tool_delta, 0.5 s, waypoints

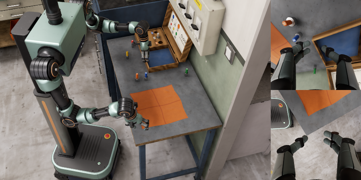R -18 1322 872, 27 95 16, 95 -23 -19, 43, tips 0 -31 145, 12 29 146, -12 29 146. L 36 1350 1423, 13 99 -9, 21 6 98, 30, tips 0 24 145, 12 -23 147, -12 -23 147. Base. Camera 2267, -2 76 65, 100 3 0

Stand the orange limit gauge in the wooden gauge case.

R500500500500500500501t500500500i500500500m500500500 L557401520504502528501t500500500i500500500m500499500 B500500500
